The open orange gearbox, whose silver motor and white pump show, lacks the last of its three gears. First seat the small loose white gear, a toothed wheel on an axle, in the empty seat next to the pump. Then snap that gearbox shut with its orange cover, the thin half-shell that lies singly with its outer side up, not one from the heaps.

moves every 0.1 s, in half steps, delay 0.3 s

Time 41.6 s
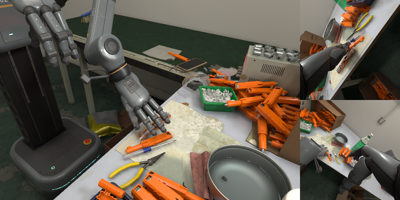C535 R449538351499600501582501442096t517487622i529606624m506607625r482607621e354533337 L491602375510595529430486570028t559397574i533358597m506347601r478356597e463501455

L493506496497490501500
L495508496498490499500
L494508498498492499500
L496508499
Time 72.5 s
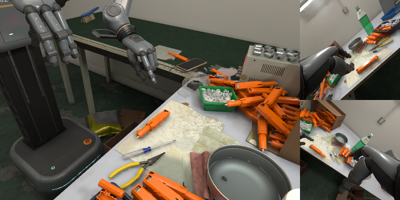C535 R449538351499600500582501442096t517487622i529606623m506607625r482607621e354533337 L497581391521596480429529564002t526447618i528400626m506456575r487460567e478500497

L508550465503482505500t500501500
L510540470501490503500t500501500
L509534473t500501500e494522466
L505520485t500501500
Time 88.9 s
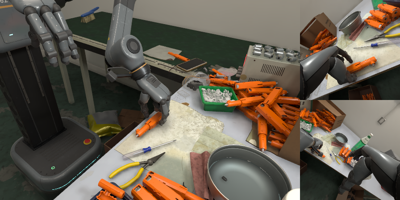C535 R449538351499600501582501442096t517487622i529606623m506607625r482607621e354533337 L505603375500600501411500546023t517481624i526426625m506456575r487460567e474512467

Lt500495500i500504500
hold
Lt500495500i500504500
Lt500496500i500504500
Lt500496500
Lt500496500i500504500
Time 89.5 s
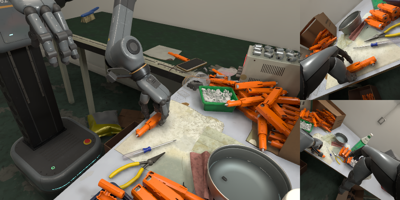C535 R449538351499600501582501442096t517487622i529606624m506607625r482607621e354533337 L505603375500600501411500546018t517477624i526429625m506456575r487460567e474512467

Lt500496500i500504500
Lt500496500
Lt500499500i500501500
Lt501495498i500505498m500500498r500500498
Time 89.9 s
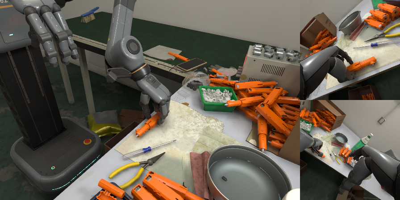C535 R449538351499600501582501442096t517487622i529606623m506607625r482607621e354533337 L505603375500600501411500546012t517473624i525433625m506456575r487460567e474512467

Lt501492497i499508497m500500497r500500497
hold
Lt501492498m500500497r500500497
Lm500500497r500500497
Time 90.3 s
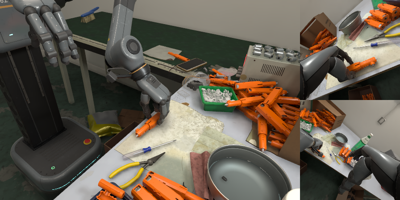C535 R449538351499600501582501442096t517487622i529606623m506607625r482607621e354533337 L505603375500600501411500546010t517472623i525434624m506456574r487460566e474512467

Lm500500497r500500497
Lm500500497r500500497
hold
L499496502m500500497r500500497
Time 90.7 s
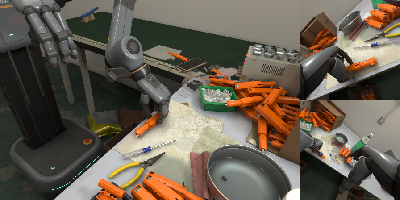C535 R449538351499600501582501442096t517487622i529606623m506607625r482607621e354533337 L505603375500600501411500546009t516472623i525435624m506456570r487460562e474512467

L500492500
L500488500m500500497r500499498e496486499
L500484500
L500478500
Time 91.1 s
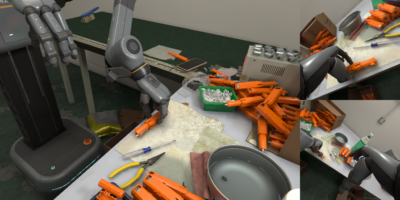C535 R449538351499600501582501442096t517487622i529606624m506607625r482607621e354533337 L504602375500600501411500546009t516472623i525435624m506456567r487460558e474512468

L500474500m500499498r500499499
L500478500
hold
L500498500
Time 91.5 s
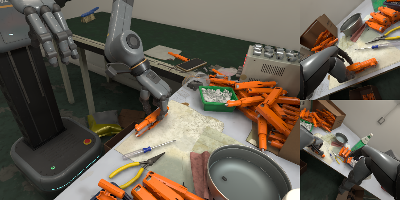C535 R449538351499600501582501442096t517487622i529606623m506607625r482607621e354533337 L505598375500600501411500546010t516472623i525435624m506456564r487459557e474508468

hold
hold
L532500513500502500500
L563500526500504500500
L574502529500504500500e510506520
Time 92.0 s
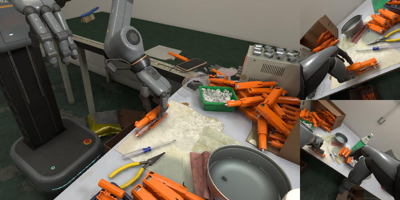C535 R449538351499600501582501442096t517487622i529606623m506607625r482607621e354533337 L505597375500600501411500546010t516472623i525435624m506455563r487458557e474508468

L569504526
L556510521500502500500
L544520519
L537528517
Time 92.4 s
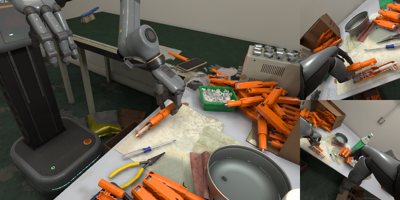C535 R450538351499600500582501442096t517487622i529606623m506607625r482607621e354533337 L519597380500600501412499548010t516472623i525435624m506455563r487458557e476510472

L530528512
L515518507
hold
L500500500
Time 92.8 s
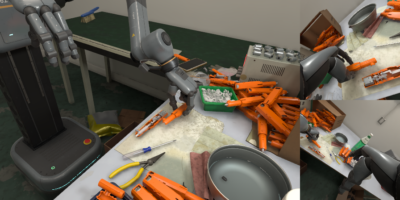C535 R449538351499600501582501442096t517487622i529606624m506607625r482607621e354533337 L527602384499600501413499549010t516472623i525435624m506455563r487458557e477515473

hold
Lt503492499i499508499r500499500
L500504500498500499500
L500508500
L499510502498500499500
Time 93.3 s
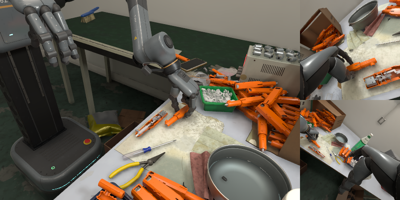C535 R449538351499600501582501442096t517487622i529606623m506607625r482607621e354533337 L528603384500600501413499549010t516472623i525435624m506455563r487458557e477515473

L500510500
L500510500
L500500500
hold
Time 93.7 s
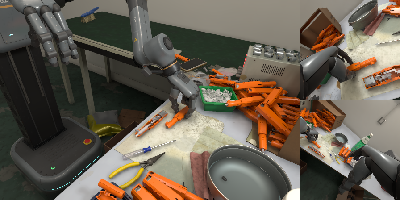C535 R449538351499600501582501442096t517487622i529606623m506607625r482607621e354533337 L528605384500600500413500549010t517472624i525434625m506455563r486457557e478516474

hold
hold
hold
hold
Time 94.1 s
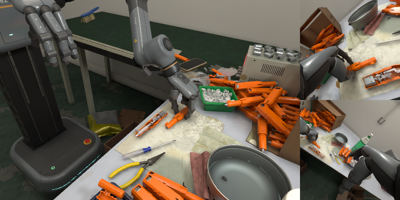C535 R449538351499600501582501442096t517487622i529606623m506607625r482607621e354533337 L528605384500600500413500549010t517472624i525435625m506455563r486457557e478517474

Lt501492498i500507498
Lt501497499i500503499
Lt500501500i500499500
hold
Lt500502500i500499500
Lt500503500i500498500
Lt500505500i500496500
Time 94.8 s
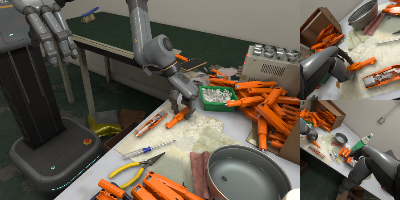C535 R449538351499600501582501442096t517487622i529606624m506607625r482607621e354533337 L528605384500600500413500549012t517473624i525433625m506455563r486457557e478517474

Lt500507500i501495500m500501505r500502504
Lt500507500m500500506r500501505
Lt500506500m500500506r500501505
Lt500503500m500500506r500501505
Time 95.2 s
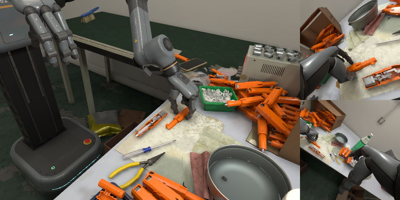C535 R449538351499600501582501442096t517487622i529606624m506607625r482607621e354533337 L528605384500600500413500549018t517477624i526429625m506455564r486458557e478517474

Lt500499500m500500505r500501505
Lm500501504r500501504
hold
Lt500498500
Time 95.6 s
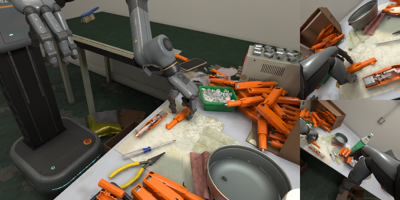C535 R449538351499600501582501442096t517487622i529606624m506607625r482607621e354533337 L528605384500600500413500549023t517482623i526427625m506456572r487459564e478517474

Li500501500m500500501
L498482499t499498500
L498458499
L494450498500506500500t499500500
L491458497500514500500t500501500
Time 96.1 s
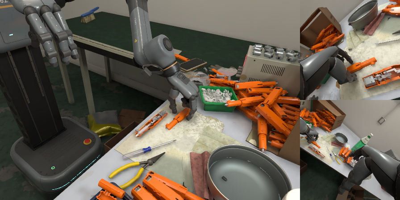C535 R449538351499600501582501442096t517487622i529606624m506607625r482607621e354533337 L528604384500600500413500549020t517479623i526428625m506456575r487460567e478516474

L489474494500522500500
L485488493500530500500e501486511
L482494492500534500500
L482496492500534500500
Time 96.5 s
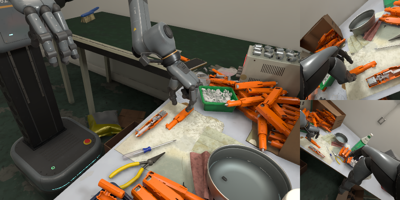C535 R449538351499600501582501442096t517487622i529606624m506607625r482607621e354533337 L526595383500600499418501557020t516479623i526428625m506456575r487460567e478511477

L482496492500532500500
L481496494500532500500
L482496492500534500500
L482496492500534500500
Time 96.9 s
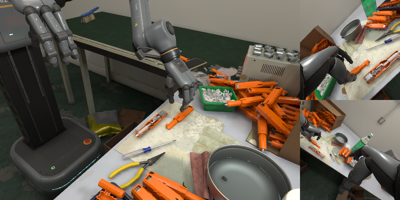C535 R449538351499600501582501442096t517487622i529606624m506607625r482607621e354533337 L523594382500600500433501574020t516480623i526428625m506456575r487460567e478510479

L482496492500534500500e499502502
L481496494500532500500e502506501
L487496496500524500500e503508503
L496498499
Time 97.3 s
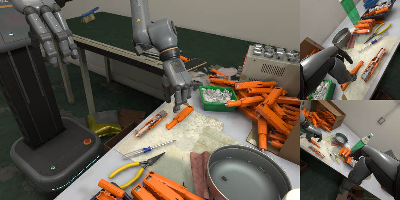C535 R449538351499600501582501442096t517487622i529606623m506607625r482607621e354533337 L518593380500600499457501590020t516480623i526428625m506456575r487460567e478510480

hold
hold
hold
Lt500502501i500497501
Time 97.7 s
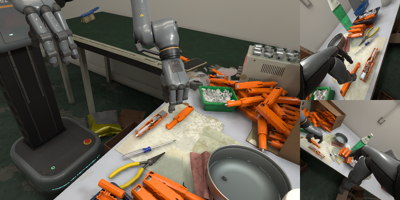C535 R449538351499600501582501442096t517487622i529606624m506607625r482607621e354533337 L516593379500600499467501594020t516480623i526428625m506456575r487460567e479511481

Lt500510502i501488502
Lt500522501i502477501
Lt500528498i502475499
Lt501523497i502479497
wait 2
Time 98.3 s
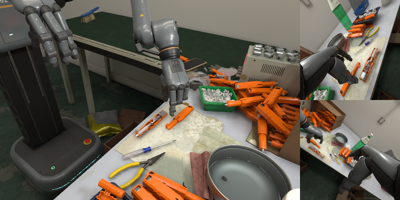C535 R449538351499600501582501442096t517487622i529606624m506607625r482607621e354533337 L516593379500600499467501594051t516499625i528406627m506456575r487460567e479511481

hold
hold
Lt500501500i500498499
hold
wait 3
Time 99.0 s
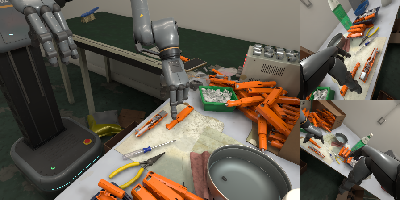C535 R449538351499600501582501442096t517487622i529606624m506607625r482607621e354533337 L516593379500600499467501594069t517513622i529398625m506456575r487460567e479511481

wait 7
L496500499500492500500t500495502i500502500
L492500497502484501500t499489502i499507500
L489500494502480501500t499487501i499509499
L489500494502480501500t500488500i500507499
L491500497502480501500t500490500i499507499
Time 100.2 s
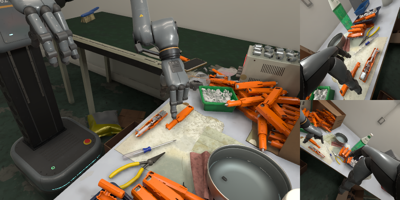C535 R449538351499600501582501442096t517487622i529606623m506607625r482607621e354533337 L516593379500600500463500593064t517510623i528402626m506456575r487460567e478509480

L492500497502480501500t500488500i499510500
L491500497500482500500t500487500i499511500
L491500497500482500500t500489500i499512500
L491500497502480501500t500491500i499512500
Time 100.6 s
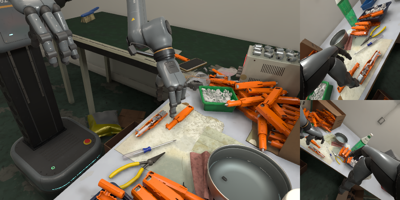C535 R449538351499600501582501442096t517487622i529606624m506607625r482607621e354533337 L514593378499600501449499586044t517495624i527412625m506456575r487460567e477507477

L491500497502480501500t500493500i499512500e492490487
L491500497502480501500t500493500i499506500
L491498497502480501500t500492500i499506500
L491500497501482503500t500494499i499510498m500500499r500500499
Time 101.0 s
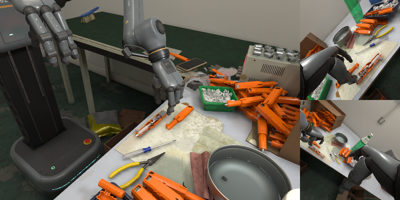C535 R449538351499600501582501442096t517487622i529606623m506607625r482607621e354533337 L512593377499600502437498577023t517482624i526427625m506456575r487460567e476505475

L491500495502482501500t500499500i500503500m500499500r500500501
L491500495502480501500t500498499i500502499m500499500r500500501
L491500497502480501500t501487497i499510497m500500498r500500499
L492500497502482501500t500498500i500498500m500501500r500500499
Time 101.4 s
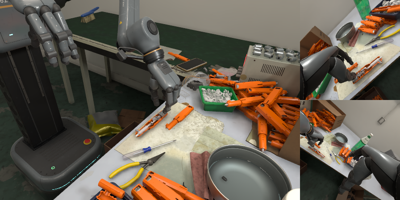C535 R449538351499600501582501442096t517487622i529606624m506607625r482607621e354533337 L510593377498600503426496567010t517474623i525438624m506456575r487460566e475505473

L491498497502482501500r500500499
L491498497502480501500m500500501r500500501
L491500497502480501500
L491502497502482501500
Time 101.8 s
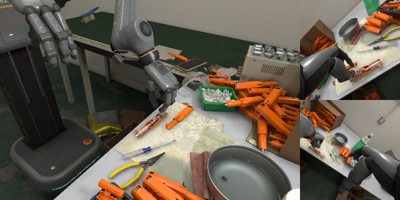C535 R449538351499600501582501442096t517487622i529606624m506607625r482607621e354533337 L508593376497600504417495555003t517468622i525440624m506456574r487460566e473505470

L492504497502486501500e489496482
L496504499500492500500e492496487
L498506499e499502497
L500508500
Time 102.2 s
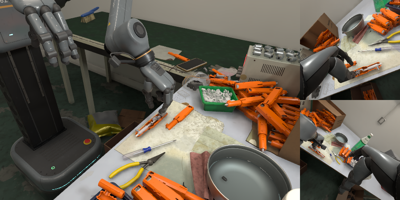C535 R449538351499600501582501442096t517487622i529606623m506607625r482607621e354533337 L506593375496600504410494543010t517472623i525435625m506456575r487460567e471504466

L502510501
L500510500
L500508500
L500508500
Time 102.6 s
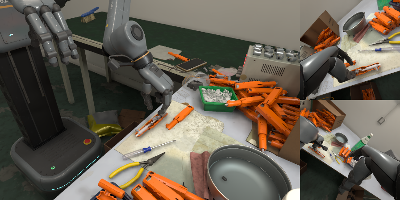C535 R449538351499600501582501442096t517487622i529606624m506607625r482607621e354533337 L505594375496600504409494541010t517472623i525435625m506456575r487460567e471505465

L500508500
L500508500
L500510500
L500510500
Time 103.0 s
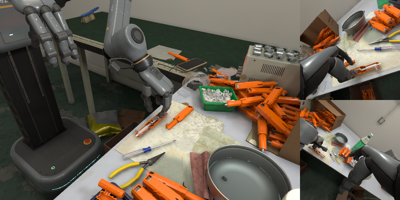C535 R449538351499600501582501442096t517487622i529606624m506607625r482607621e354533337 L505596375496600504409494541010t517472623i525435625m506456575r487460567e472506465

L499508502
hold
L500502500
hold
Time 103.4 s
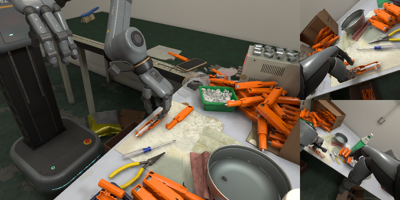C535 R449538351499600501582501442096t517487622i529606623m506607625r482607621e354533337 L506598375496600504409494541010t517472623i525435625m506456575r487460567e472508465

hold
L500506500503498503500
L500514500506498506500
L501514498
L501510498501500503500
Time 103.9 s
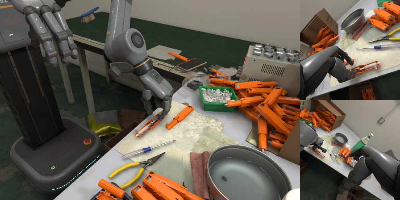C535 R449538351499600501582501442096t517487622i529606624m506607625r482607621e354533337 L506599375495600504409494541010t517472623i525435625m506456575r487460567e472508464

L500508500
L499508502
hold
hold
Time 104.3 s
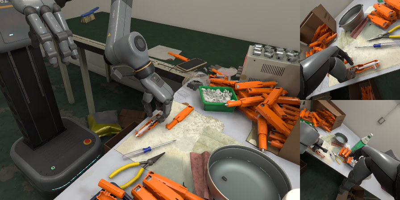C535 R449538351499600501582501442096t517487622i529606623m506607625r482607621e354533337 L506602375492599507409490540010t517472623i525435625m506456575r487460567e471510463

hold
Lt500495500i500504500
hold
Lt500495500
Lt500496500i500504500
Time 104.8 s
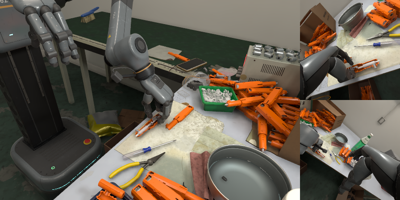C535 R449538351499600501582501442096t517487622i529606623m506607625r482607621e354533337 L505602375492599507409490540010t517472623i525435625m506456575r487460567e472511463

Lt500496500i500504500
Lt500501500i500501500
Lt501496499i500504499m500500499r500500499
Lt501496499i500504499m500500497r500500497
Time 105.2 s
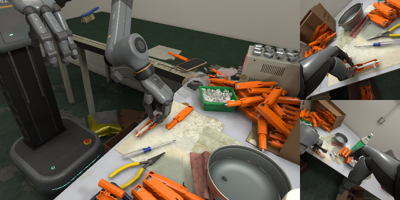C535 R449538351499600501582501442096t517487622i529606623m506607625r482607621e354533337 L505602375492599507409490540002t517467624i525439625m506456575r487460567e472511463

Lt500499500i500501500m500500501r500501500
Lt500498501i500502501r500500501
Lt500501500i500499500m500500502
Lt500496499i500504499m500500498r500499498
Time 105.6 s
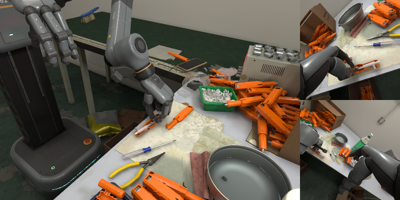C535 R449538351499600501582501442096t517487622i529606624m506607625r482607621e354533337 L505602375492599507409490540000t517463623i524444624m506456573r487460565e472511463

Lt500496499i500504499m500500497r500500497
Lm500500497
Lm500500497r500500497
Lm500500497
